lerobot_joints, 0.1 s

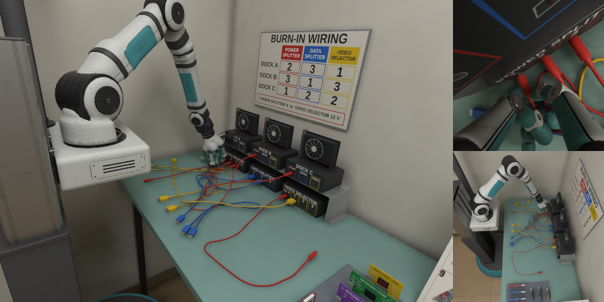R joints -26 46 111 80 -13 124, 610 214 823, 48 -1 -88, -88 0 -48, 39, tips 0 28 100, 6 8 143, 16 22 108, -16 22 108, -12 -5 147. Torso joints 713. Base. Camera -43 -704 1305, 56 75 -36, 81 -58 6
{"j1.pos": -26.5, "j2.pos": 45.7, "j3.pos": 110.5, "j4.pos": 79.9, "j5.pos": -12.8, "j6.pos": 123.8, "grip.pos": 24, "thumb_x.pos": 0.0, "thumb_y.pos": 27.9, "thumb_z.pos": 99.8, "index_x.pos": 6.3, "index_y.pos": 7.9, "index_z.pos": 142.9, "middle_x.pos": 15.8, "middle_y.pos": 22.1, "middle_z.pos": 108.2, "ring_x.pos": -15.8, "ring_y.pos": 21.7, "ring_z.pos": 107.8, "little_x.pos": -12.2, "little_y.pos": -5.2, "little_z.pos": 147.1, "t1.pos": 712.9, "forward.pos": 0.0, "left.pos": 0.0, "turn_left.pos": 0.0}

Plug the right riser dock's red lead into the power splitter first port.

{"j1.pos": -26.4, "j2.pos": 45.8, "j3.pos": 110.0, "j4.pos": 79.7, "j5.pos": -12.9, "j6.pos": 124.0, "grip.pos": 24, "thumb_x.pos": 0.0, "thumb_y.pos": 27.7, "thumb_z.pos": 100.1, "index_x.pos": -3.4, "index_y.pos": 0.8, "index_z.pos": 139.2, "middle_x.pos": 15.7, "middle_y.pos": 22.1, "middle_z.pos": 108.2, "ring_x.pos": -16.4, "ring_y.pos": 22.1, "ring_z.pos": 107.8, "little_x.pos": 7.8, "little_y.pos": -10.2, "little_z.pos": 137.1, "t1.pos": 713.0, "forward.pos": -0.2, "left.pos": 0.0, "turn_left.pos": 0.0}
